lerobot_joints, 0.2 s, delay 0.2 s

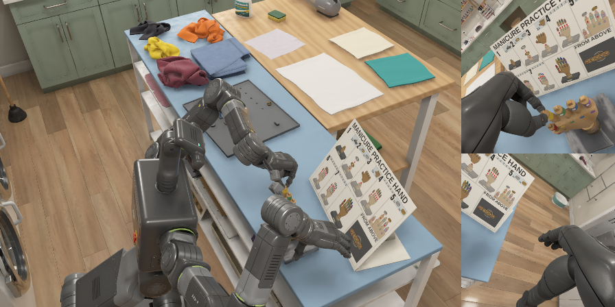R joints 156 69 -86 94 -83 109 -154, 412 -401 322, 0 0 -100, 100 0 0, 96, tips 15 -12 123, 21 106 124, 4 106 125, -13 107 122, -28 104 102. L joints 148 0 -88 88 96 -102 100, 432 -89 239, 5 2 -100, -97 -25 -5, 0, tips 15 -37 124, 17 -53 126, 6 -45 63, -10 -43 56, -22 -42 51. Torso joints 144. Base. Camera 90 -1026 1296, 14 72 -68, 97 -23 -5
{"right_j1.pos": 156.1, "right_j2.pos": 69.0, "right_j3.pos": -85.7, "right_j4.pos": 94.0, "right_j5.pos": -82.7, "right_j6.pos": 108.6, "right_j7.pos": -153.6, "right_grip.pos": 100, "right_thumb_x.pos": 15.0, "right_thumb_y.pos": -12.0, "right_thumb_z.pos": 123.1, "right_index_x.pos": 21.1, "right_index_y.pos": 105.6, "right_index_z.pos": 124.2, "right_middle_x.pos": 4.0, "right_middle_y.pos": 106.3, "right_middle_z.pos": 125.3, "right_ring_x.pos": -12.5, "right_ring_y.pos": 106.7, "right_ring_z.pos": 121.6, "right_little_x.pos": -28.1, "right_little_y.pos": 104.4, "right_little_z.pos": 102.2, "left_j1.pos": 147.8, "left_j2.pos": -0.2, "left_j3.pos": -87.6, "left_j4.pos": 88.3, "left_j5.pos": 95.7, "left_j6.pos": -101.8, "left_j7.pos": 99.9, "left_grip.pos": 0, "left_thumb_x.pos": 15.0, "left_thumb_y.pos": -36.7, "left_thumb_z.pos": 124.1, "left_index_x.pos": 16.7, "left_index_y.pos": -52.7, "left_index_z.pos": 125.5, "left_middle_x.pos": 6.1, "left_middle_y.pos": -44.7, "left_middle_z.pos": 63.3, "left_ring_x.pos": -10.1, "left_ring_y.pos": -43.1, "left_ring_z.pos": 55.7, "left_little_x.pos": -22.1, "left_little_y.pos": -42.1, "left_little_z.pos": 50.6, "t1.pos": 144.4, "forward.pos": 0.0, "left.pos": 0.0, "turn_left.pos": 0.0}

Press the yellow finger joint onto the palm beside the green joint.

{"right_j1.pos": 156.1, "right_j2.pos": 69.1, "right_j3.pos": -85.7, "right_j4.pos": 94.0, "right_j5.pos": -82.7, "right_j6.pos": 108.6, "right_j7.pos": -153.7, "right_grip.pos": 100, "right_thumb_x.pos": 14.9, "right_thumb_y.pos": -12.0, "right_thumb_z.pos": 123.1, "right_index_x.pos": 21.1, "right_index_y.pos": 105.6, "right_index_z.pos": 124.3, "right_middle_x.pos": 3.9, "right_middle_y.pos": 106.3, "right_middle_z.pos": 125.3, "right_ring_x.pos": -12.6, "right_ring_y.pos": 106.7, "right_ring_z.pos": 121.6, "right_little_x.pos": -28.2, "right_little_y.pos": 104.3, "right_little_z.pos": 102.2, "left_j1.pos": 147.6, "left_j2.pos": -0.3, "left_j3.pos": -87.6, "left_j4.pos": 88.6, "left_j5.pos": 95.5, "left_j6.pos": -101.6, "left_j7.pos": 100.4, "left_grip.pos": 0, "left_thumb_x.pos": 16.7, "left_thumb_y.pos": -47.3, "left_thumb_z.pos": 120.3, "left_index_x.pos": 18.5, "left_index_y.pos": -41.6, "left_index_z.pos": 121.3, "left_middle_x.pos": 6.1, "left_middle_y.pos": -44.6, "left_middle_z.pos": 63.2, "left_ring_x.pos": -10.4, "left_ring_y.pos": -42.5, "left_ring_z.pos": 56.0, "left_little_x.pos": -21.7, "left_little_y.pos": -42.1, "left_little_z.pos": 50.5, "t1.pos": 144.4, "forward.pos": 0.0, "left.pos": -0.1, "turn_left.pos": 0.0}
